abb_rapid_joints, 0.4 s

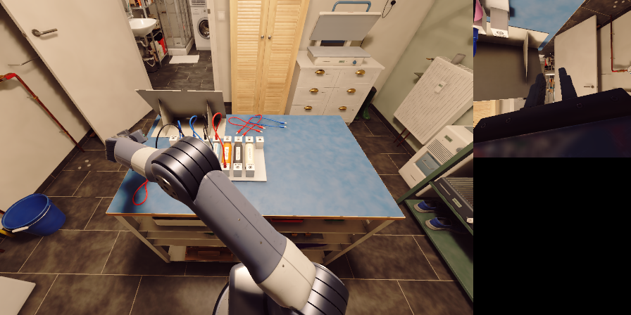R joints -56 59 48 -59 34 57, 576 580 193, 79 32 -52, -49 84 -24, 25. Torso joints 517. Base. Camera 20 157 691, 68 1 -74, 2 -100 0
MoveAbsJ [-56.3,59.0,47.8,-59.2,34.2,57.5], vmax, fine, tool0;
g_MoveTo 24.6;
Set_torso [516.9];
Set_base [0.0,0.0,0.0];

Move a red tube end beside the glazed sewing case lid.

MoveAbsJ [-58.0,68.8,39.0,-54.6,42.4,70.7], vmax, fine, tool0;
Set_base [0.0,0.2,0.0];
